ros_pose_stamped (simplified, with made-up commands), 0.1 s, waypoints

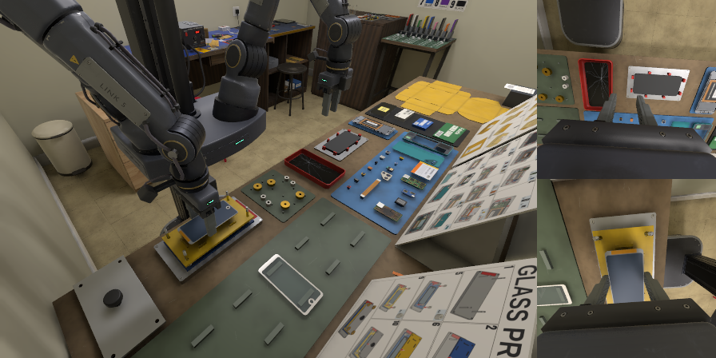R 377 -215 70, 0 0 -100, -100 -2 0, 61. L 349 301 172, 0 0 -100, 1 100 0, 35. Base. Camera 755 -377 533, -54 54 -65, 70 72 1
right_pose: {position: {x: 0.3769, y: -0.2149, z: 0.0696}, orientation: {x: -0.714, y: 0.701, z: -0.001, w: 0.000}}
right_gripper: {position: 0.0613}
left_pose: {position: {x: 0.3492, y: 0.3007, z: 0.1721}, orientation: {x: -0.005, y: -1.000, z: 0.001, w: 0.001}}
left_gripper: {position: 0.0351}
base: {forward: 0.0000, left: 0.0000, turn_left: 0.000}

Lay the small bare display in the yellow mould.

right_pose: {position: {x: 0.3776, y: -0.2150, z: 0.0689}, orientation: {x: -0.709, y: 0.705, z: 0.001, w: 0.000}}
right_gripper: {position: 0.0565}
left_pose: {position: {x: 0.3491, y: 0.3009, z: 0.1725}, orientation: {x: 0.000, y: -1.000, z: 0.000, w: 0.000}}
base: {forward: 0.0004, left: 0.0008, turn_left: 0.000}
